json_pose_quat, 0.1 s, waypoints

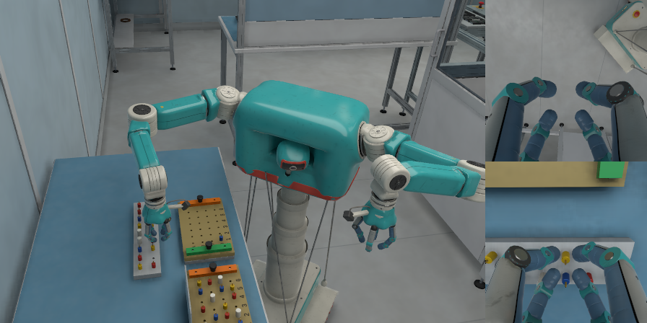R 528 -244 79, -1 0 -100, 99 -12 -1, 22, tips 0 -18 123, 18 0 123, 0 18 124, -18 0 123. L 418 353 243, 1 0 -100, 0 -100 0, 32, tips 0 22 123, 22 0 123, 0 -23 124, -23 0 123. Base. Camera 1323 415 1045, -74 -36 -56, -46 89 4
{"right": {"position": [0.528, -0.244, 0.079], "rotation": [0.004, -0.748, -0.663, 0.002], "gripper": 0.022, "thumb": [0.000, -0.018, 0.123], "index": [0.018, 0.000, 0.123], "middle": [0.000, 0.018, 0.124], "ring": [-0.018, 0.000, 0.123]}, "left": {"position": [0.418, 0.353, 0.243], "rotation": [0.001, -1.000, -0.001, -0.004], "gripper": 0.032, "thumb": [0.000, 0.022, 0.123], "index": [0.022, 0.000, 0.123], "middle": [0.000, -0.023, 0.124], "ring": [-0.023, 0.000, 0.123]}, "base": [0.000, 0.000, 0.000]}

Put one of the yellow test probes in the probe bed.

{"right": {"position": [0.542, -0.261, 0.070], "rotation": [-0.001, -0.751, -0.661, 0.006], "thumb": [0.000, -0.018, 0.124], "middle": [0.000, 0.019, 0.124], "ring": [-0.019, 0.000, 0.123]}, "left": {"position": [0.419, 0.353, 0.243], "thumb": [0.000, 0.023, 0.123], "middle": [0.000, -0.023, 0.123]}}
